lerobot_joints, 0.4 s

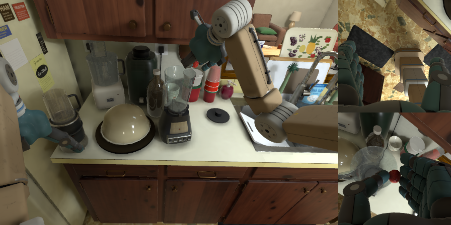R joints 42 24 109 2 -110 96, 659 -347 428, 64 -31 -70, -13 -95 30, 22, tips 0 -26 180, 43 22 184, 14 22 184, -14 22 184, -43 22 184. L joints 54 16 65 18 -116 100, 652 242 255, 0 0 -100, 0 -100 0, 156, tips 0 97 180, 43 -93 183, 14 -93 183, -14 -93 183, -43 -93 183. Torso joints 742. Camera 200 164 699, 59 -51 -62, -62 -79 5
{"right_j1.pos": 41.9, "right_j2.pos": 24.2, "right_j3.pos": 109.0, "right_j4.pos": 2.0, "right_j5.pos": -110.5, "right_j6.pos": 95.9, "right_grip.pos": 14, "right_thumb_x.pos": 0.0, "right_thumb_y.pos": -25.7, "right_thumb_z.pos": 180.3, "right_index_x.pos": 42.7, "right_index_y.pos": 22.3, "right_index_z.pos": 183.6, "right_middle_x.pos": 14.2, "right_middle_y.pos": 22.3, "right_middle_z.pos": 183.6, "right_ring_x.pos": -14.2, "right_ring_y.pos": 22.4, "right_ring_z.pos": 183.6, "right_little_x.pos": -42.7, "right_little_y.pos": 22.3, "right_little_z.pos": 183.6, "left_j1.pos": 53.7, "left_j2.pos": 15.5, "left_j3.pos": 64.7, "left_j4.pos": 18.0, "left_j5.pos": -116.5, "left_j6.pos": 99.8, "left_grip.pos": 100, "left_thumb_x.pos": 0.0, "left_thumb_y.pos": 96.6, "left_thumb_z.pos": 180.2, "left_index_x.pos": 42.7, "left_index_y.pos": -93.4, "left_index_z.pos": 183.4, "left_middle_x.pos": 14.2, "left_middle_y.pos": -93.4, "left_middle_z.pos": 183.4, "left_ring_x.pos": -14.2, "left_ring_y.pos": -93.4, "left_ring_z.pos": 183.4, "left_little_x.pos": -42.7, "left_little_y.pos": -93.4, "left_little_z.pos": 183.4, "t1.pos": 742.4}

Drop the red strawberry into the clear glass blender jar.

{"right_j1.pos": 48.8, "right_j2.pos": 19.9, "right_j3.pos": 95.7, "right_j4.pos": 2.3, "right_j5.pos": -109.9, "right_j6.pos": 89.3, "right_grip.pos": 12, "right_thumb_x.pos": 0.0, "right_thumb_y.pos": -23.4, "right_thumb_z.pos": 179.0, "right_index_x.pos": 42.7, "right_index_y.pos": 21.0, "right_index_z.pos": 183.1, "right_middle_x.pos": 14.2, "right_middle_y.pos": 21.0, "right_middle_z.pos": 183.1, "right_ring_x.pos": -14.2, "right_ring_y.pos": 22.0, "right_ring_z.pos": 183.1, "right_little_x.pos": -42.7, "right_little_y.pos": 22.0, "right_little_z.pos": 183.1, "left_j1.pos": 53.5, "left_j2.pos": 15.6, "left_j3.pos": 65.3, "left_j4.pos": 18.1, "left_j5.pos": -116.8, "left_j6.pos": 99.9, "left_grip.pos": 100, "left_thumb_x.pos": 0.0, "left_thumb_y.pos": 96.6, "left_thumb_z.pos": 180.2, "left_index_x.pos": 42.7, "left_index_y.pos": -93.4, "left_index_z.pos": 183.4, "left_middle_x.pos": 14.2, "left_middle_y.pos": -93.4, "left_middle_z.pos": 183.4, "left_ring_x.pos": -14.2, "left_ring_y.pos": -93.4, "left_ring_z.pos": 183.4, "left_little_x.pos": -42.7, "left_little_y.pos": -93.4, "left_little_z.pos": 183.4, "t1.pos": 742.4}
